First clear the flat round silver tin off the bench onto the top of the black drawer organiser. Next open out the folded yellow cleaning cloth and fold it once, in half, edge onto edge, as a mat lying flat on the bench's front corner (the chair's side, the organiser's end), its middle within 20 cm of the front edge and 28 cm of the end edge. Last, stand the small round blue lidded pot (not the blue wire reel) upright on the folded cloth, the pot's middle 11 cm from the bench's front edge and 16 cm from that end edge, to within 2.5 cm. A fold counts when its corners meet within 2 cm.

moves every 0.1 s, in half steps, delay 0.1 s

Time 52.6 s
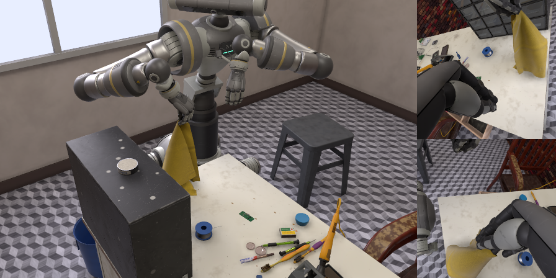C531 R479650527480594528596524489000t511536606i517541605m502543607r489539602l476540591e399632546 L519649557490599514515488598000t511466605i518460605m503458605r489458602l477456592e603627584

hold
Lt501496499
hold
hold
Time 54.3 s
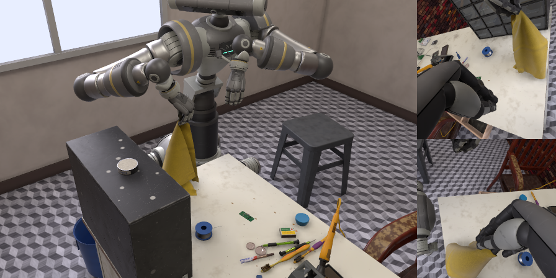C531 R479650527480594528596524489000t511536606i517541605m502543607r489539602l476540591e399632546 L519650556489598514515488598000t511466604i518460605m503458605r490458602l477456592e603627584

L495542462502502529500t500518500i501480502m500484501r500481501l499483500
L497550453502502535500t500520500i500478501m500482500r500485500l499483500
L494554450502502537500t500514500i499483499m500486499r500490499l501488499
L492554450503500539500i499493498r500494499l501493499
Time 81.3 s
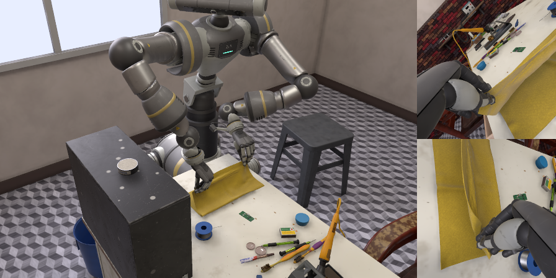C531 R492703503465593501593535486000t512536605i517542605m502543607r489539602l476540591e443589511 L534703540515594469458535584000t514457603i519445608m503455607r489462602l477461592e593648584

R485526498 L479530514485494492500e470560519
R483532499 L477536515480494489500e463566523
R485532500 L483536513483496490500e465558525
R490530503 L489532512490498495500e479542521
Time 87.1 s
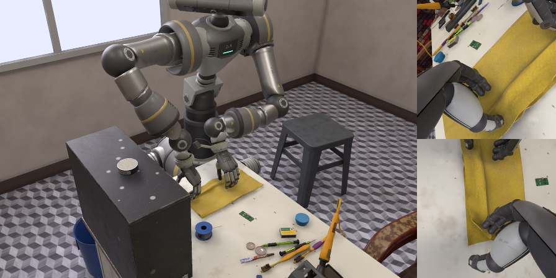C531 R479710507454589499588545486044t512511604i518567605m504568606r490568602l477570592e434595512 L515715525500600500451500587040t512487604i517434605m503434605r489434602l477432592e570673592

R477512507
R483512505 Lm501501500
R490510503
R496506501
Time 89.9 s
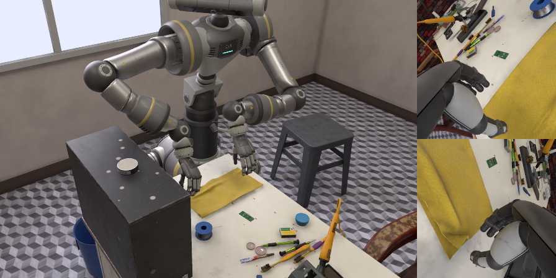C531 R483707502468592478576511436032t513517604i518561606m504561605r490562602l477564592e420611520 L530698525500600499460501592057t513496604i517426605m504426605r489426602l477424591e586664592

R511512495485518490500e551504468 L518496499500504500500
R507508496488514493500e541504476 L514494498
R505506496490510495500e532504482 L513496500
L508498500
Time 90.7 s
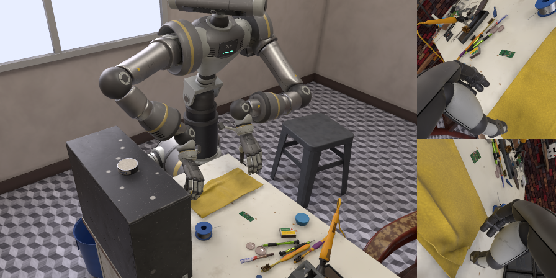C531 R486709501471591469566495425032t513517605i518561606m504561605r490562602l477564592e432612512 L535697524500600499463501593057t513496604i517426605m504426605r489425602l477424591e591662593

Re524486489 L500500500
Re546474480
R502500499e558466477
Re565468479
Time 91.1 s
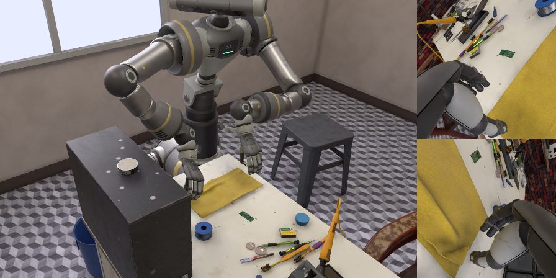C531 R486709501471591469566496425032t513517605i518561606m504561605r490562602l477564592e440608508 L535697524500600499463501593057t513496604i517426605m504426605r489425602l477424591e591662593

Re574470481
Re564476485
hold
hold
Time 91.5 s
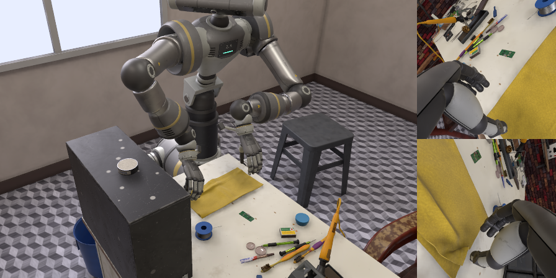C531 R486709501471591469566495425032t513517605i518561606m504561605r490562602l477564592e450603506 L535697524500600499463501593057t513496604i517426605m504426605r489425602l477424591e591662593

hold
R500500500
hold
R500504500
R500512500498502501500
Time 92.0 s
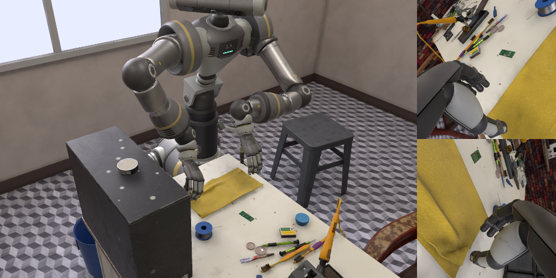C531 R486709501471591470566496425032t513517605i518561606m504561605r490562602l477564592e451603505 L535697524500600499463501593057t513496604i517426605m504426605r489425602l477424591e591662593

R502522499e519520494
R500524500
R500520500
R500514500
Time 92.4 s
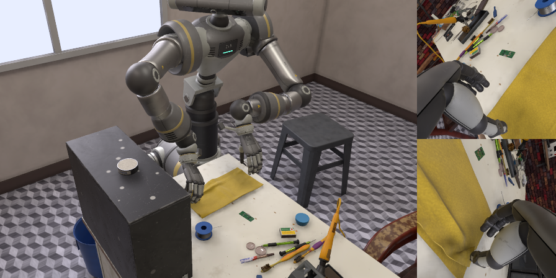C531 R486714501471590469565495424032t513517605i518561606m504561605r490562602l477564592e454607505 L535697524500600499463501593057t513496604i517426605m504426605r489425602l477424591e591662593

R500510500
hold
hold
hold
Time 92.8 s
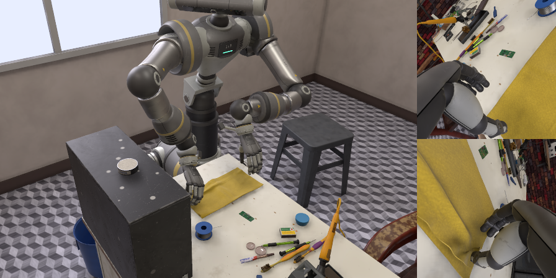C531 R486715501471590469565495424032t512517605i518561606m504561605r490562602l477564592e454608504 L535697524500600499463501593057t513496604i517426605m504426605r489425602l477424591e591662593

Rt500501499i500500499
R498504501t501497499i500504499m500503500r500503500l500503500
R497504503t501493500i500509499m500507500r500507500l500507500
R495502506t501489500i500513500m500509500r500508500l500509500
R493502506t501488500i500511500r500506500l500506500
R493502506t502490500i500504500
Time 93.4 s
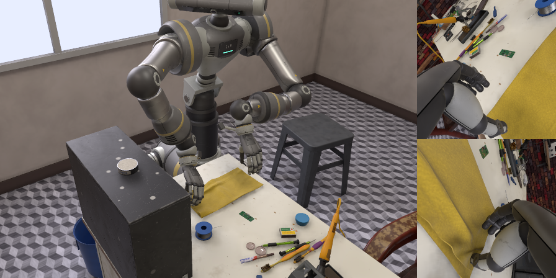C531 R486715501471590469565495424043t511513604i518569605m504568605r490568602l477570592e454608504 L535697524500600499463501593057t513496604i517426605m504426605r489425602l477424591e591662593

R493502506i500498500
hold
Rt503498500
Rt502506501i500497501m500499500r500497500l500497500
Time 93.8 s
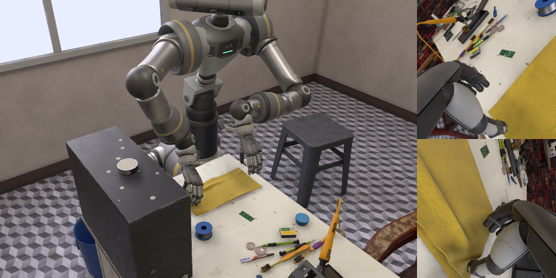C531 R485715502471590469565495424055t511504604i518572605m504571605r489571602l477573592e453608505 L535697524500600499463501593057t513496604i517426605m504426605r489425602l477424591e591662593

Rt502513500i500495500m500497500r500495500l500494500
R498502501t502519499i500492500m500496500
Rm500496500r500496500l500497500
R498502501t502508499i500494500m500495500r500494500l500495500
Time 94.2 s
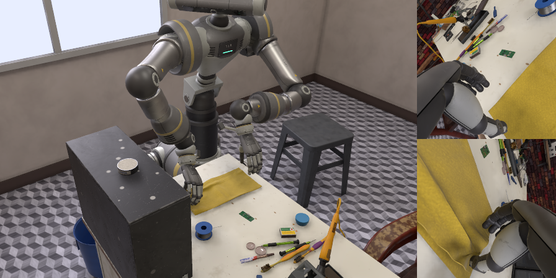C531 R485715502471590469565495424037t512517604i517566605m504568605r490566602l477567592e453608505 L535697524500600499463501593057t513496604i517426605m504426605r489425602l477424591e591662593

Rt501502500m500495500r500493500l500494500
Rt500499501i500496500m500496500r500494500l500494500
Rm500497500r500495500l500495500
Rt500498501
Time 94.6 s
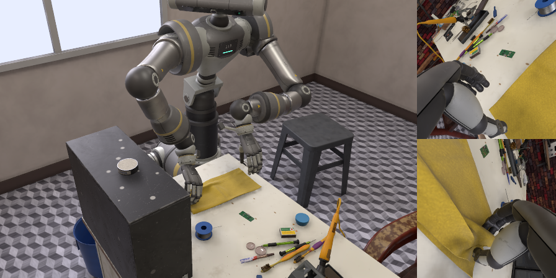C531 R485715502471590469565495424028t513522603i517562605m504562605r490560602l476561592e453609505 L535697524500600499463501593057t513496604i517426605m504426605r489425602l477424591e591662593

R498498501m500498500r500497500l500497500
R498492501i500498500
R498484501m500498500r500498500l501498500
R500478500r500498500e498478501
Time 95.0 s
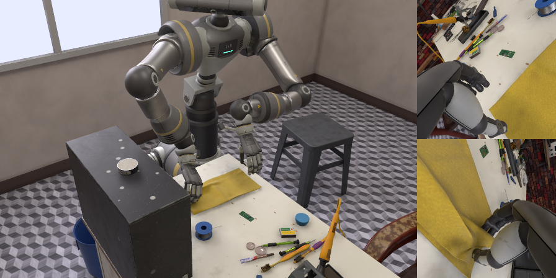C531 R485715502471590469565495424027t512520604i517560605m504560605r490556602l476557592e452608505 L535697524500600499463501593057t513496604i517426605m504426605r489425602l477424591e591662593

R500468500l500498500
R502462499t500496500i500503500m500503500r500507500l500508500
R500464500t500493500i500507500m500507500l500510500
R499472502t500490500i500510500m500510500r500511500l500511500
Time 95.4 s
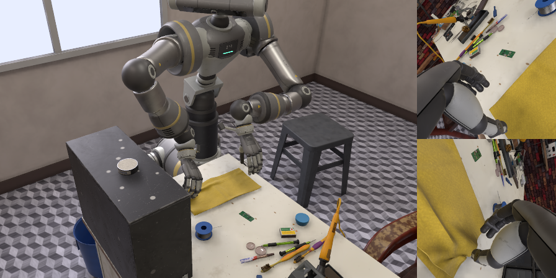C531 R485707502471591469565495424030t512518604i517561605m504560605r490558602l477560592e449600506 L535697524500600499463501593057t513496604i517426605m504426605r489425602l477424591e591662593

R500484500t500491500i500508500m500509500r500509500l501508500
Rr500509500
Rl500504500
hold
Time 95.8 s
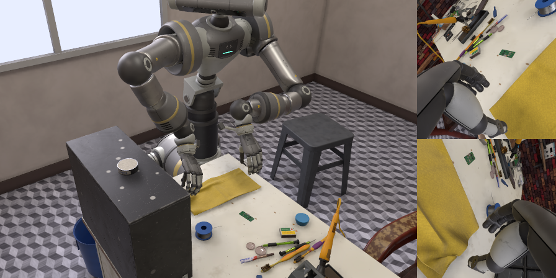C531 R485704502471590469565495424049t512508604i517570605m504570605r489569603l477570592e448599507 L535697524500600499463501593057t513496604i517426605m504426605r489425602l477424591e591662593

Rt500503500i500498500m500499500r500498500l499500500 L498500499
R501502496507496502500i500499500m499500500l500498500 L476508495
R500502492514492506500t501509500i500496500m500498500e511470503 L449520490
R498502486521488508500t500501500i500499500m500498500 L428528488502498499500
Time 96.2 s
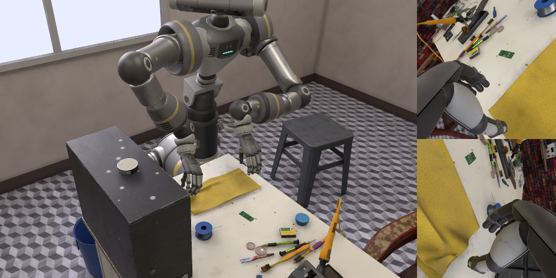C531 R485704502470591470566497425047t512510604i517569605m504570605r489569603l477571592e448598507 L533698524500600499463501593057t513496604i517426605m504426605r489425602l477424591e589662592

R500502485526484511500t500505500i500497500m500498500 L419530486
R500504485528484511500t500497500i500501500e512460507 L414532485
R500506485530484510500m500499500e510470507 L418532484
R498508486531484512500e512476505 L434538488
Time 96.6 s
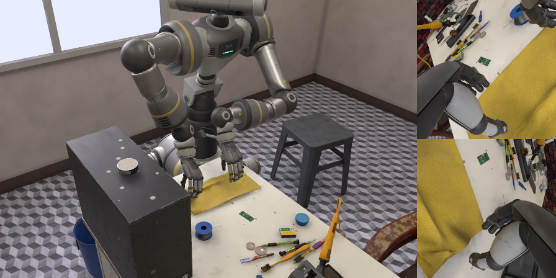C531 R484705500466593484573515433041t513514605i517566605m503568605r490568603l477570592e451589508 L516704521500600500462500593057t513496604i517426605m504426605r489425602l477424591e574666587

R504508491530484510500e527478500 L454544491
R504512491531484512500e549484496 L476544497
R504512491529486513500e559486495 L493536496
R501510496526488509500e563488496 L498522501
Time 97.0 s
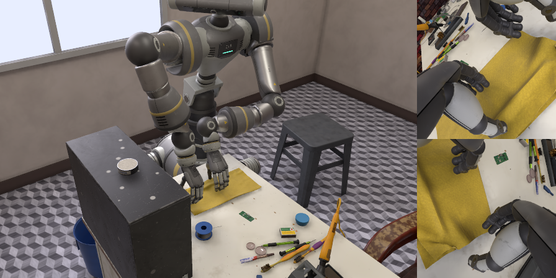C531 R484708497459591502579536451044t513511605i517568605m503568605r489568603l477570592e460584508 L506713519500600500462500593057t513496604i517426605m504426605r489425602l477424591e563668585

R499512498521488508500e557498496
R501514498516490506500e543506496 L500502500
R500518500509494504500e532514495
R493514510504498501500e505512496
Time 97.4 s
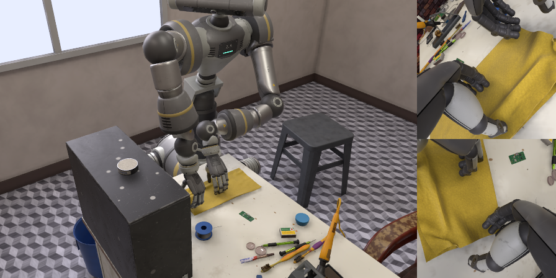C531 R484710497454588511580547463044t513511605i517568605m503568605r489568603l477570592e470585507 L505715519500600500462500593057t513496604i517426605m504426605r489425602l477424591e563669586

R485506521 Lm499500500
R481502526
R481500526
R483500526
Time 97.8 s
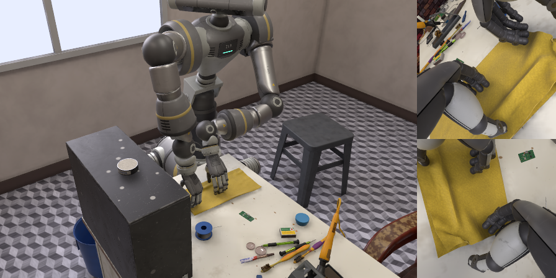C531 R481712501454588512580547464044t513511605i517568605m503568605r489568603l477570592e464586507 L505715519500600500462500593057t512495604i517426605m503426605r489425602l477424591e563669586

R483500528
R483500526
R482500524 L502500499m500500501
R482500524
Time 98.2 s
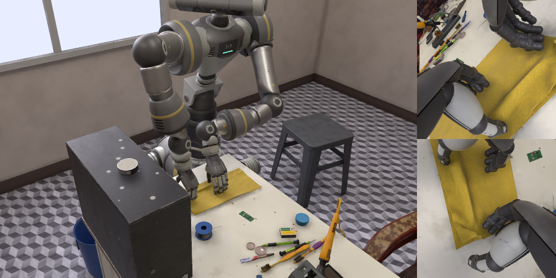C531 R477712507454588511580547464044t513511605i517568605m503568605r489568603l477570592e457587508 L505715519500600500462500593057t512496604i517426605m503426605r489425602l477424591e563669586

R484500523
R486500523 Lm501500500
R487502520 L500502500
R491504513
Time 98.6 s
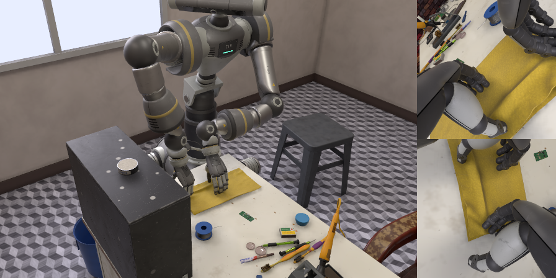C531 R474712512454588511580547464044t513511605i517568605m503568605r489568603l477570592e452587508 L505715519500600500462500593057t513496604i517426605m504426606r489425602l477424591e563669586

L500500500
R501492502 L500490500
R500476500 L500474500
R500458500 L500456500m499500500e509484487
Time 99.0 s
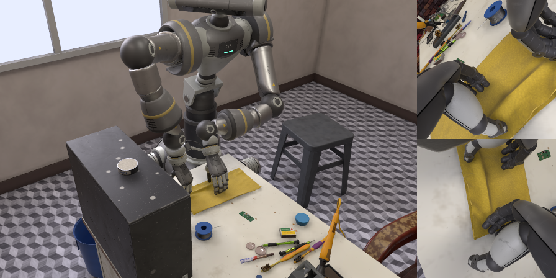C531 R473711513454588511580547464044t513511605i517568605m503568605r489568603l477570592e451587509 L505715519500600500462500593057t513496604i517426605m504426605r489425602l477424591e563669586

R500446500 L500446500
R508450498 L499450498
R515462496 L498462501
R513480496 L500480500
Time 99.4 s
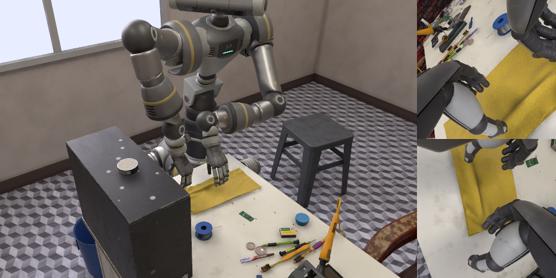C531 R474701513454588511581547464044t513511605i517568605m503568605r489568603l477570592e453577512 L505705519500600500462500593057t513496604i517426605m503426605r489425602l477424591e564666583

hold
R500500500
hold
R500498500 L503498497
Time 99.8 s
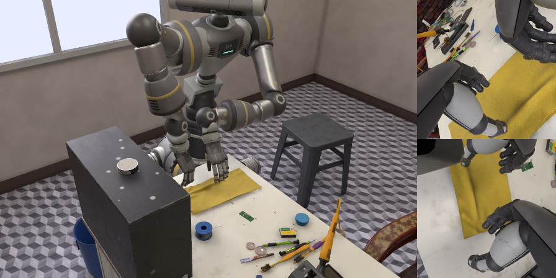C531 R475699512454588511580547464044t513511605i517568605m503568605r489568603l477570592e456574513 L505702519500600500462500593057t513496604i517426605m503426605r489425602l477424591e565665582

R500492500 L523488487
R500482500 L549476473500502500500
R500476500 L572474460501504502500e555464490
R501472502 L586478452e567448487
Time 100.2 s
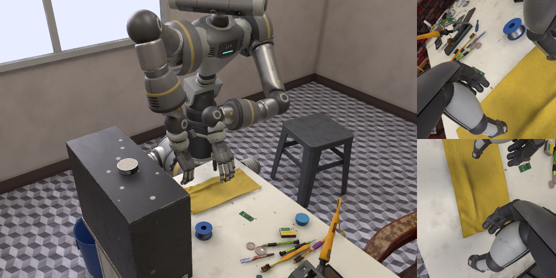C531 R475696512454588511580547464044t513511605i517568605m503568605r489568603l477570592e457572514 L512699515500600500463500593057t513496604i517426605m503426605r489425602l477424591e568663582

R500470500 L595484445500504500500e565452494
R501468502 L598490444e559450495
R501468504 L598496444500504500500e553454497
R501468504 L598498444e542466502
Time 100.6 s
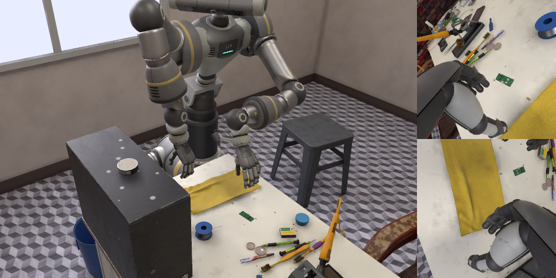C531 R476689513454588511580547464044t513511605i517568605m503568605r489568603l477570592e459563519 L535696502500600500466500594057t513496604i517426605m503426605r489425602l477424591e584650580

R500468506e492472523 L598502444500504500500e531480506
R500470506e479476523 L600502444e522482504
R500474506e481480520 L598506444498504501500e513482500
R500476506e487482518 L596512445e505484496
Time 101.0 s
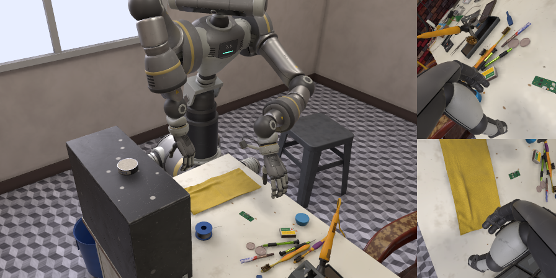C531 R476682514454588511580547464044t513511605i517568605m503568605r489568603l477570592e456558524 L556696490500600500469500595057t513496604i517426605m503426605r489425602l477424591e589646581

R500478508e489484518 L590518451500502500500
R500482508e488486516 L579522456500504500500
R500484506e487488514 L564520463
R500486506e493490512 L548520471
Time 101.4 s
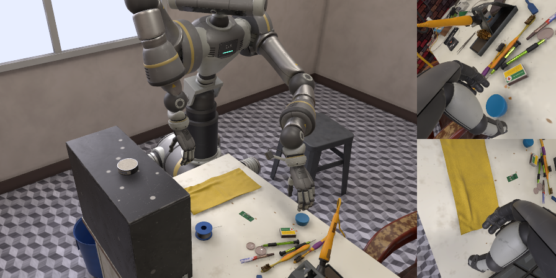C531 R476679516454588511580547464044t513511605i517568605m503568605r489568603l477570592e454555527 L572700481499600501471499596057t513496604i517426605m503426605r489425602l477424591e588644579

Re496494507 L527510484
L509504495
R500500500
hold
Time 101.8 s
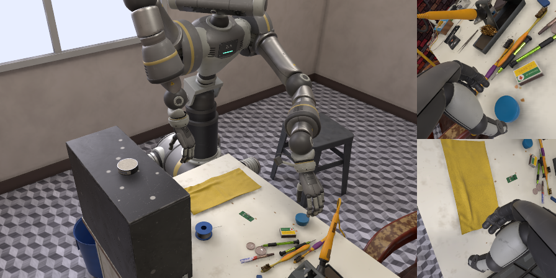C531 R476677516454588511580547464044t513511605i517568605m503568605r489568603l477570592e453554529 L577702478500600500471500596057t513496604i517426605m503426605r489425602l477424591e585643577

hold
hold
hold
L498500501
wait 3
L502522499t500498500i500502500r500501500l500501501
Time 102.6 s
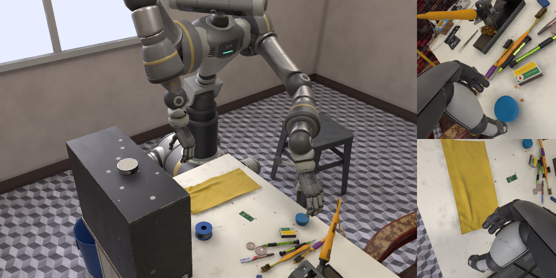C531 R476677516454588511580547464044t513511605i517568605m503568605r489568603l477570592e453554529 L577702478500600500471500596057t513496604i517426605m503426605r489425602l477424591e585643577

L501542498t500492500i500505500m500502499e480510495
L499550498t500497500i500502500m500501500e475512493
L501544498t500501500i500499500
L500538500
